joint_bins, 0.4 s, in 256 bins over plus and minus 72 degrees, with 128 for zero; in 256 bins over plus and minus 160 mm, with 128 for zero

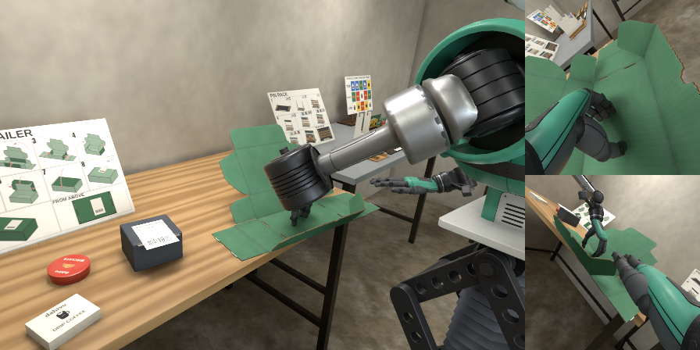R joints -29 66 -14 113 -16 15 60, 344 -215 832, 32 39 -86, 65 58 50, 30, tips 55 104 74, 27 144 97, 4 153 102, -17 145 97, -40 123 85. L joints 51 33 -72 76 83 -44 -42, 494 60 798, 0 -2 -100, -34 94 -2, 50, tips 15 -14 124, 21 -79 125, 4 -79 125, -13 -80 122, -27 -82 109. Torso joints 331. Base. Camera -187 760 1308, 73 -58 -36, -60 -80 6

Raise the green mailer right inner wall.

105 114 147 119 134 141 107 79 128 128 128 128 128 128 128 128 128 128 128 128 128 128 128 128 128 128 127 128 128 128 126 128 128 128 128 128 128 128 128 128 128 128 128 128 128 128 129 128 128 128
